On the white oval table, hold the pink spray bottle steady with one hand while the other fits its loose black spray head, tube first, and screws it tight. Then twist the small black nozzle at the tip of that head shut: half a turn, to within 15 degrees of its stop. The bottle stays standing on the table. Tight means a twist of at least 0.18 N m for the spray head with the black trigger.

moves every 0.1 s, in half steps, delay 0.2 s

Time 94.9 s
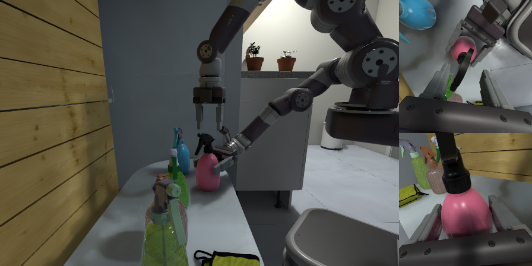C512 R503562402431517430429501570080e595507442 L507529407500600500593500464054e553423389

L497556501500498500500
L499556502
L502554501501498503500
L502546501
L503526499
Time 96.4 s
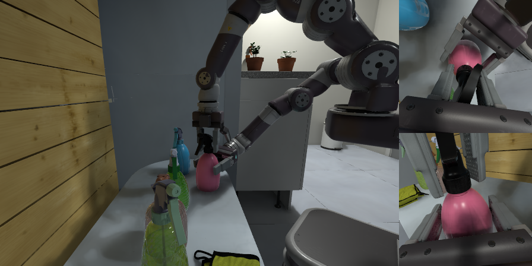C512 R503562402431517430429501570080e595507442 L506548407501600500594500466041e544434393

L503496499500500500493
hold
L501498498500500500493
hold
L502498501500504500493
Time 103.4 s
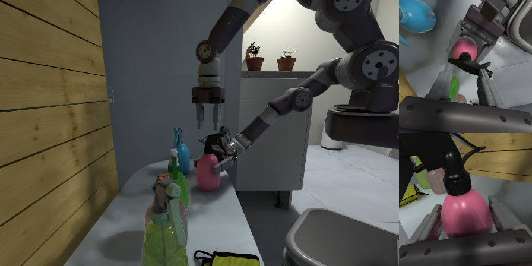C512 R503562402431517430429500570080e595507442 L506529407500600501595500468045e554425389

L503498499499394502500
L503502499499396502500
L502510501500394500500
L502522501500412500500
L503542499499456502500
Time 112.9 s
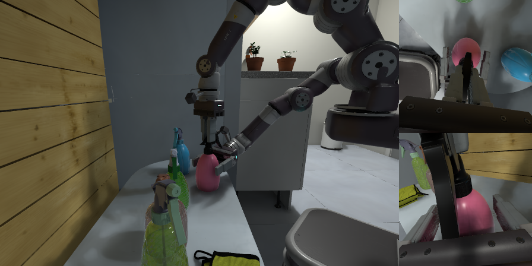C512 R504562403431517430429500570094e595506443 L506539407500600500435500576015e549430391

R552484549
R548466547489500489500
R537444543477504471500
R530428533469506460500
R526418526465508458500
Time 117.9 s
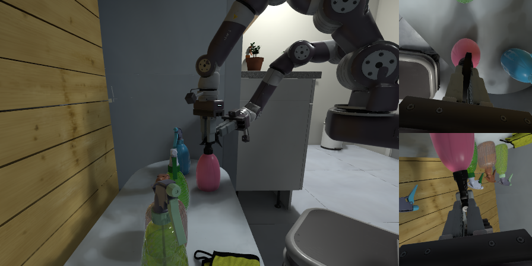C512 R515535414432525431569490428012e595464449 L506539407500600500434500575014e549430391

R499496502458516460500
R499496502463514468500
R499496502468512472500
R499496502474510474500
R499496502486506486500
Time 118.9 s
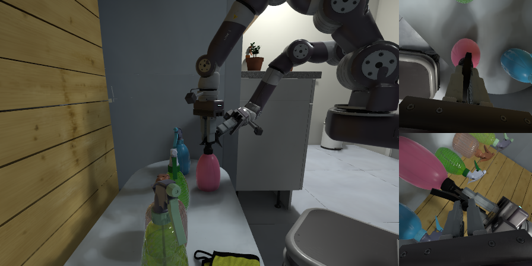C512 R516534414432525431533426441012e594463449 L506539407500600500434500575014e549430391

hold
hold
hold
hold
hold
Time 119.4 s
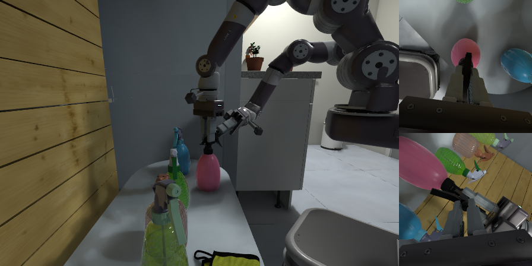C512 R516534414432525431533426441012e594463449 L506539407500600500434500575014e549430391

hold
hold
hold
hold
hold
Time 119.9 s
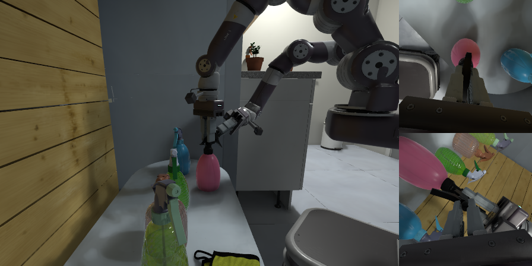C512 R516534414432525431533426441012e594463449 L506539407500600500434500575014e549430391

hold
hold
hold
hold
hold
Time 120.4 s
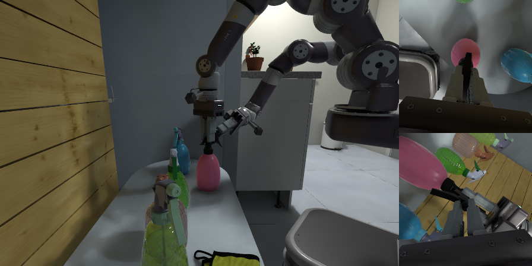C512 R516534414432525431533426441012e594463449 L506539407500600500434500575014e549430391

hold
hold
hold
hold
hold
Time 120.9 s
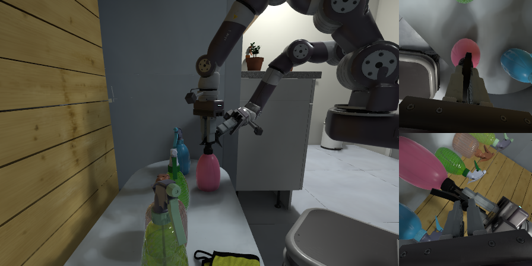C512 R516534414432525431533426441012e594463449 L506539407500600500434500575014e549430391

hold
hold
hold
hold
hold
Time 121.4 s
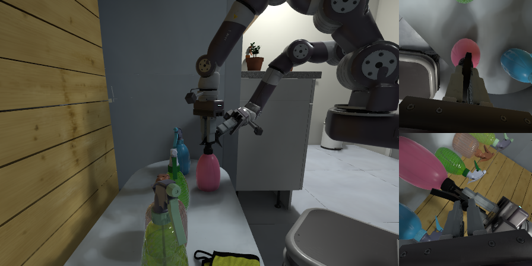C512 R516534414432525431533426441012e594463449 L506539407500600500434500575014e549430391

hold
hold
hold
hold
hold
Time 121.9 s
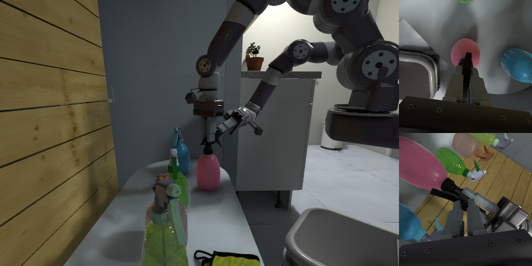C512 R516534414432525431533426441012e594463449 L506539407500600500434500575014e549430391

hold
hold
hold
hold
hold
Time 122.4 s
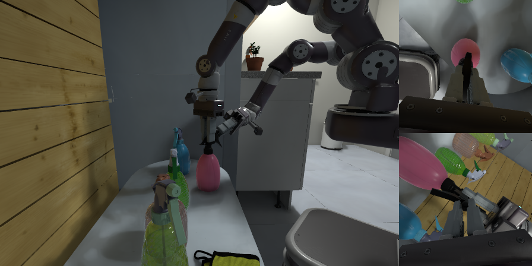C512 R516534414432525431533426441012e594463449 L506539407500600500434500575014e549430391

hold
hold
hold
hold
hold
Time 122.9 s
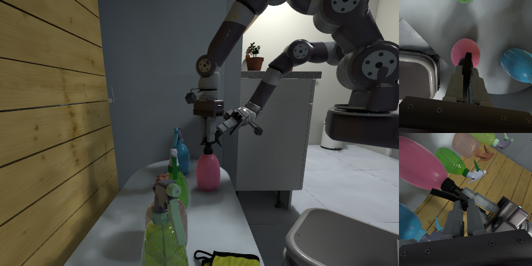C512 R516534414432525431533426441012e594463449 L506539407500600500434500575014e549430391

hold
hold
hold
hold
hold
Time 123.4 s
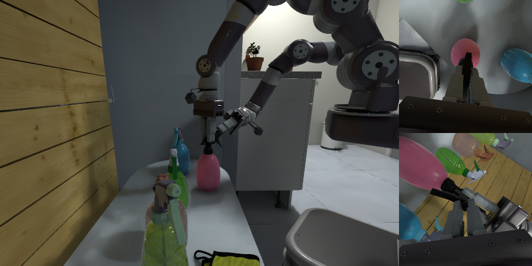C512 R516534414432525431533426441012e594463449 L506539407500600500434500575014e549430391

hold
hold
hold
hold
hold
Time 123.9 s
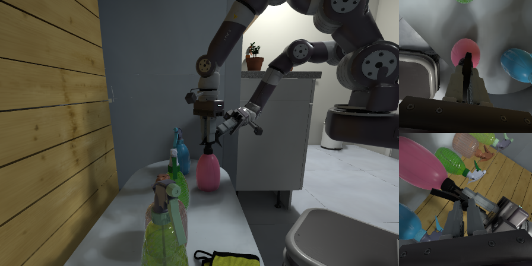C512 R516534414432525431533426441012e594463449 L506539407500600500434500575014e549430391

hold
hold
hold
hold
hold
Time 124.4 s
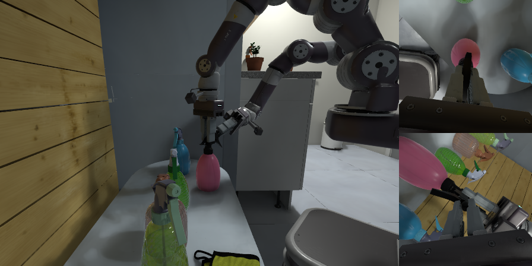C512 R516534414432525431533426441012e594463449 L506539407500600500434500575014e549430391

R499496502501502503533 L504498500500502500521
hold
hold
R503500499500500500500
R506498502 L500498500
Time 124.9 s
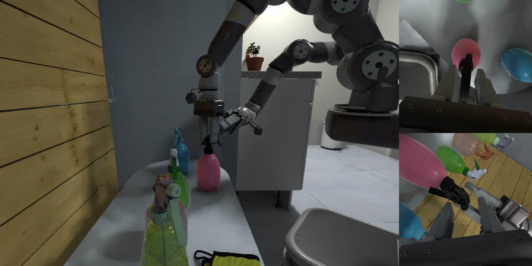C512 R515534414431524432533427441045e594463449 L506539407500600500434500575035e550430391

R517492516
R531488530 L503498499497500503500
R544484541 L503498499489498511500
R552484549499502497500 L502498501482496519500
R551490555499508493500 L502498501480496524500
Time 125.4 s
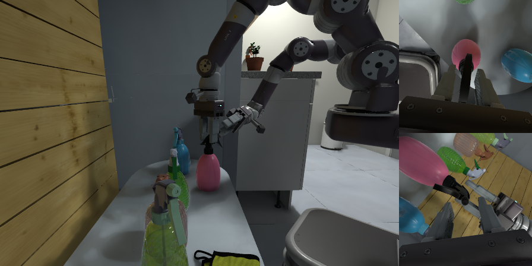C512 R520533419431524432533427440045e595461452 L506539407498600498434501575035e550430391

R546500557496512488500 L502498501480496524500
R537502547496510490500 L502498501480496522500
R528502533497508492500 L502498501481496520500
R516500515500504496500 L502498501488498513500
hold
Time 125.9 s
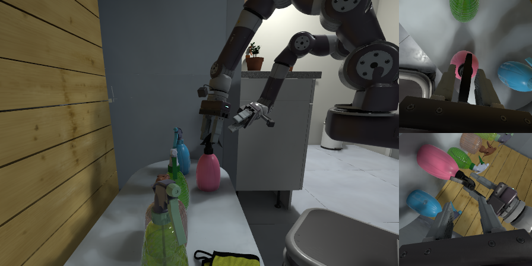C512 R532532433428528437522423440045e602454460 L507539407478595479431500573035e555430397

hold
hold
L503496499500500500464
hold
hold
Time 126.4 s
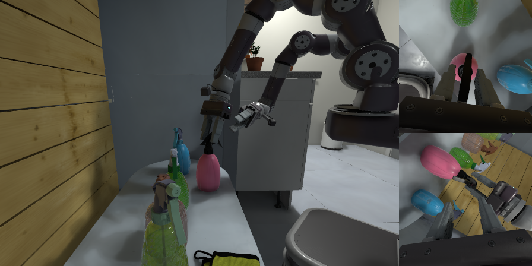C512 R533532434427529438520423440045e603452461 L507539408475594476431500572035e556430399

L500498500
L498496499
L493492497
L474490494502504501500
R502498501 L452490490502508501500
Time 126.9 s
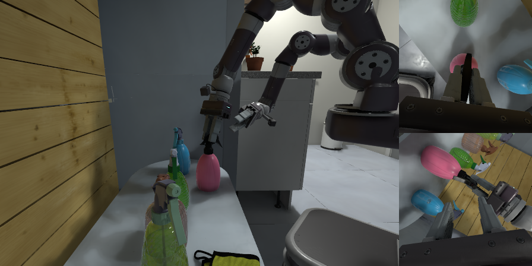C512 R533532434427529438520423440045e603453461 L506539407476594476431501572018e556430399

L435494485499508502500
L427492484499510502500
L425492483499512502500
L424492480501510503500
L425494477501510503500
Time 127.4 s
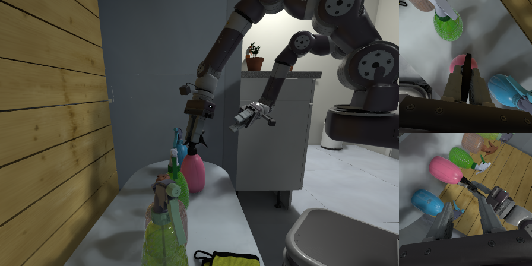C512 R532532434427529438520423440045e603453461 L490538404475594478437501577018e549433396

L426494475499512502500
L427494473499510502500
L426494468501510503500
L429494467501512503500
L435494468501510503500
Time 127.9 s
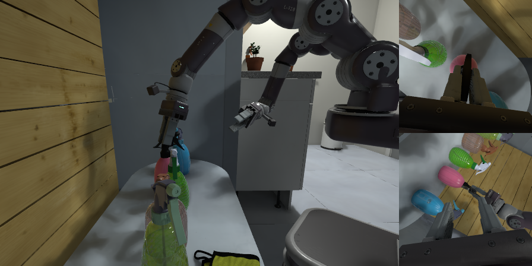C512 R532532434427529438520423440045e603452461 L469538397473594481444501583018e539441392

L449494471501508503500
L460496475499506502500
L474498485499504502500
L486502492
L497504497
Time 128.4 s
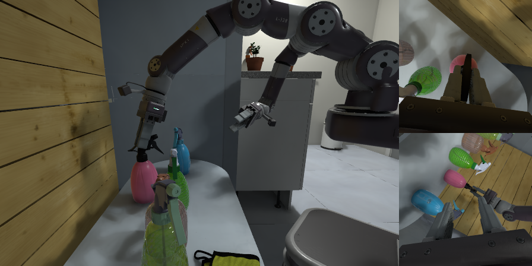C512 R533532434427529438520423440045e603452461 L454538389471594483451500587018e531450386

hold
hold
L500504500
L500506500500500500531
hold
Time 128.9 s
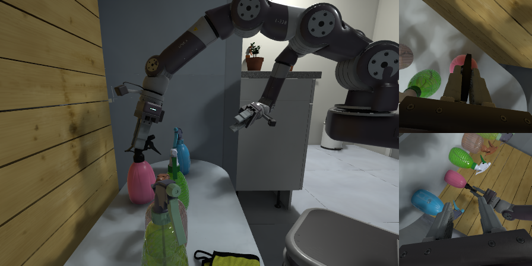C512 R533532434427529438521423440045e603453461 L453538388470594483452500588018e530452385

hold
hold
L504494500
L509478504
L516456509
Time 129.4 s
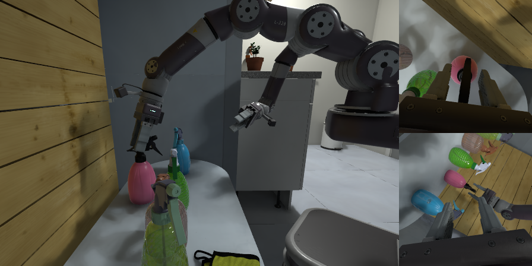C512 R533532434427529438521423440045e603453461 L453539388470594483452500588049e529453385

L522436511
L521426513
L500434515500500504500
L476450516503500510500
L462468513502500512500
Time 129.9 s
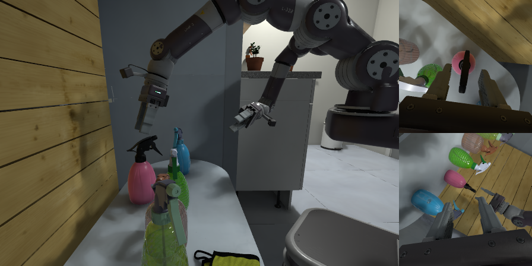C512 R533532434427529438521423440045e603453461 L456525391469594484452499588049e535443386

L459478512502500512500
L474488507
L491494501500500504500
hold
hold
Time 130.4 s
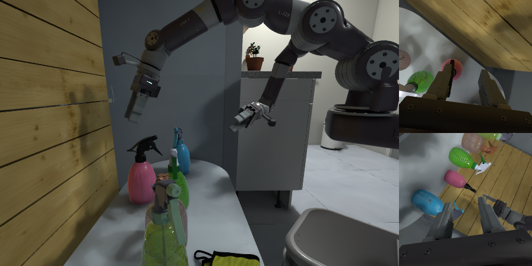C512 R532532434427529438520423440045e603453461 L448519394462591485452494588049e533445387

L502498501
hold
hold
hold
hold
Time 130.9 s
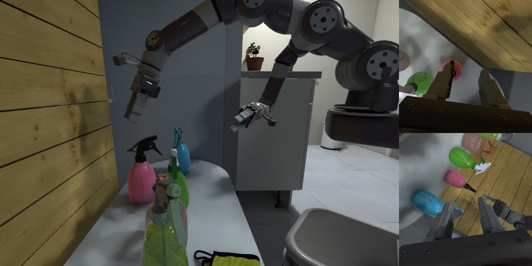C512 R533532434427529438520423440045e603453461 L448519394461591485452494588049e534445387

hold
hold
hold
hold
hold
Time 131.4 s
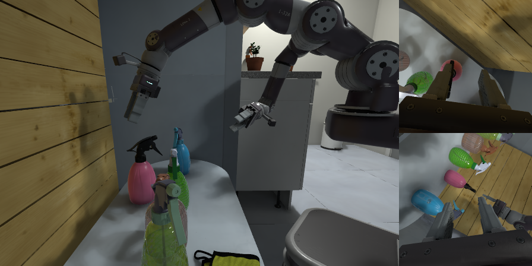C512 R533532434427529438521423440045e603453461 L448519394461591485452494588049e534445387

hold
hold
hold
hold
hold
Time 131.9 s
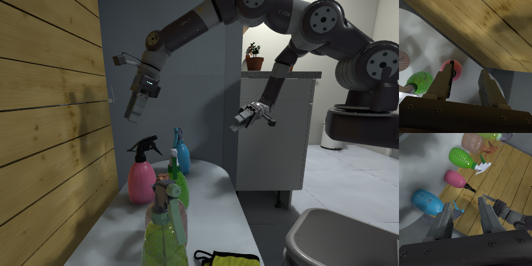C512 R533532434427529438521423440045e603453461 L448519394461591485452494588049e534445387

hold
hold
hold
hold
hold
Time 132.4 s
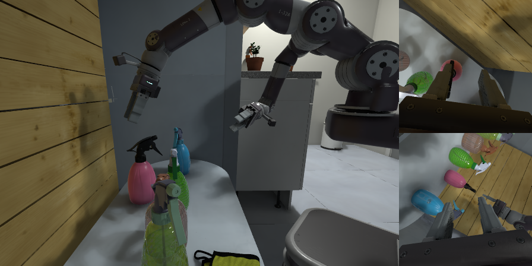C512 R533532434427529438521423440045e603453461 L448519394461591485452494588049e534445387

hold
hold
hold
hold
hold
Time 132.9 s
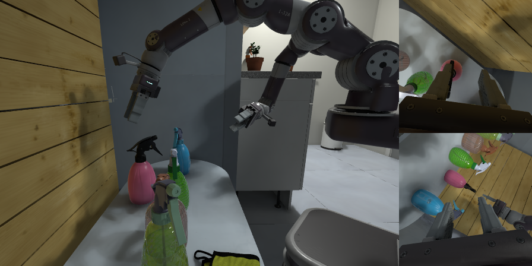C512 R533532434427529438521423440045e603453461 L448519394461591485452494588049e534445387

hold
hold
hold
hold
hold
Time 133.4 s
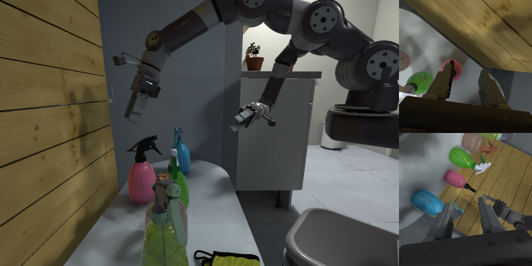C512 R533532434427529438521423440045e603453461 L448519394461591485452494588049e534445387

hold
hold
hold
hold
hold
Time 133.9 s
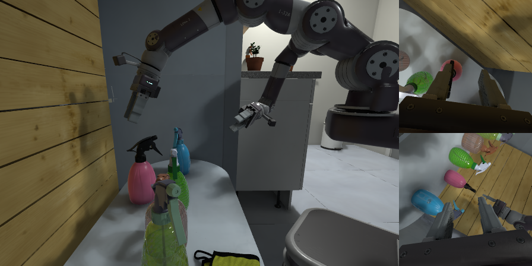C512 R533532434427529438521423440045e603453461 L448519394461591485452494588049e534445387

hold
hold
hold
hold
hold
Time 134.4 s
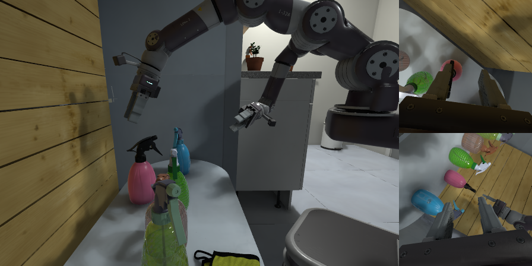C512 R533532434427529438521423440045e603453461 L448519394461591485452494588049e534445387

hold
hold
hold
hold
hold
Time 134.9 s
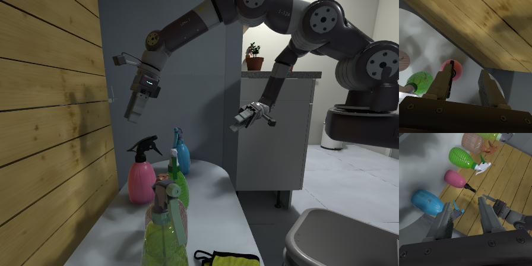C512 R533532434427529438521423440045e603453461 L448519394461591485452494588049e534445387

hold
hold
hold
hold
hold
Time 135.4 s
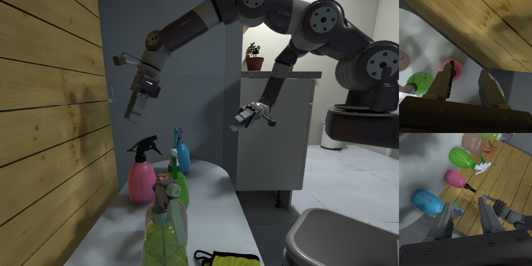C512 R533532434427529438521423440045e603453461 L448519394461591485452494588049e534445387

hold
hold
hold
hold
hold
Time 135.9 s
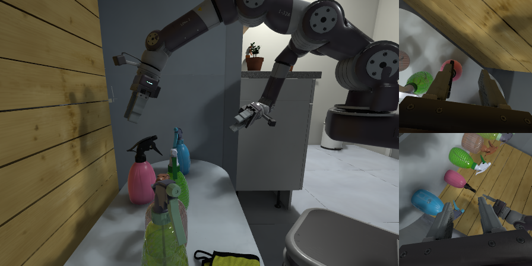C512 R533532434427529438521423440045e603453461 L448519394461591485452494588049e534445387

done
